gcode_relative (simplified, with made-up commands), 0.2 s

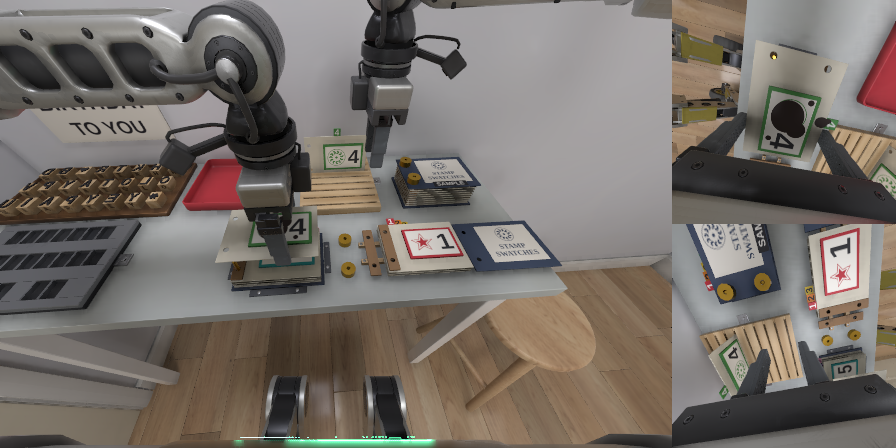R 471 -67 132, 0 0 -100, -100 -7 0, 40. L 337 75 91, 0 1 -100, 100 7 0, 99. Base. Head 0 49. Camera 118 0 343, 66 0 -75, 0 -100 0

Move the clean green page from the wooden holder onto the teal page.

T1 G91 G1 X18.6 Y1.4 Z0.1
T2 G91 G1 X18.6 Y12.1 Z0.1 A0.0 B0.0 C-0.3 S95.7
